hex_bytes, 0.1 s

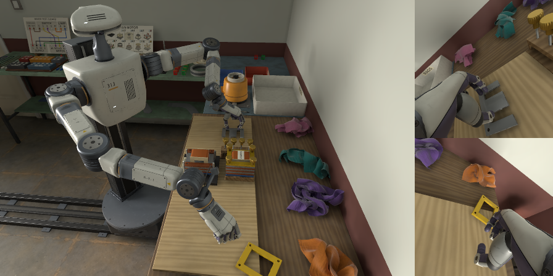R 39 744 458, 0 100 1, 83 1 -55, 16, tips 17 25 106, 17 69 108, 6 43 74, -10 40 66, -21 39 60. L 122 750 1070, 3 100 0, -100 3 3, 42, tips 15 -18 125, 23 -75 125, 6 -76 125, -10 -40 66, -21 -39 60. Base. Camera 807, -1 61 79, 100 2 0

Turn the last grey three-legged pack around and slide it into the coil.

800800800800800800D5B800800800800800800800800800800800800800800800800800800800800800908800800800800800800800800800800800800800800800800800800
